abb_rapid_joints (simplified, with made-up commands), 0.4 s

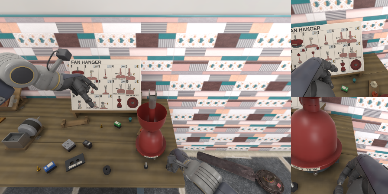R joints 81 36 -114 117 11 -59 72, 434 -102 769, 11 45 -88, 97 -24 0, 0, tips 17 37 106, 19 53 108, 7 45 63, -10 43 56, -22 42 51. L joints 63 92 -65 98 87 -68 58, 540 204 1079, 9 -53 -84, -99 -17 0, 69, tips 15 11 123, 15 -103 124, 6 -44 75, -10 -40 69, -22 -39 60. Torso joints 501. Base. Head 0 36. Camera 120 0 1378, 81 0 -59, 0 -100 0
T_ROB_R: MoveAbsJ [80.8,35.8,-114.2,116.9,11.3,-58.6,71.9], v10, fine, tool0;
T_ROB_R: g_MoveTo 0.0;
T_ROB_R: Set_thumb [17.5,36.6,106.0];
T_ROB_R: Set_index [18.9,52.9,108.0];
T_ROB_R: Set_middle [6.9,44.5,62.7];
T_ROB_R: Set_ring [-10.2,42.6,56.0];
T_ROB_R: Set_little [-21.9,41.6,51.2];
T_ROB_L: MoveAbsJ [63.3,92.4,-64.8,98.5,87.3,-67.8,57.9], v10, fine, tool0;
T_ROB_L: g_MoveTo 69.4;
T_ROB_L: Set_thumb [15.4,11.0,123.3];
T_ROB_L: Set_index [15.1,-103.4,124.4];
T_ROB_L: Set_middle [5.7,-43.5,74.9];
T_ROB_L: Set_ring [-10.2,-40.3,68.7];
T_ROB_L: Set_little [-21.6,-38.8,60.2];
Set_torso [500.8];
Set_base [0.0,0.0,0.0];
Set_head [0.1,35.9];

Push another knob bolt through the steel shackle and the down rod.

T_ROB_R: MoveAbsJ [77.8,35.1,-109.2,121.8,14.5,-64.6,73.3], v100, fine, tool0;
T_ROB_R: Set_thumb [18.3,41.8,103.4];
T_ROB_R: Set_index [19.9,47.8,104.9];
T_ROB_R: Set_middle [6.9,44.0,62.9];
T_ROB_R: Set_ring [-10.4,42.8,55.8];
T_ROB_R: Set_little [-21.6,42.0,50.7];
T_ROB_L: MoveAbsJ [71.6,73.5,-66.7,100.6,91.6,-61.5,46.6], v200, fine, tool0;
T_ROB_L: g_MoveTo 45.9;
T_ROB_L: Set_thumb [15.4,-2.9,124.7];
T_ROB_L: Set_index [15.1,-81.9,112.8];
T_ROB_L: Set_middle [5.7,-43.5,74.7];
T_ROB_L: Set_ring [-10.2,-40.2,66.6];
T_ROB_L: Set_little [-21.4,-38.9,60.6];
Set_torso [501.7];
Set_base [0.1,-0.1,0.0];
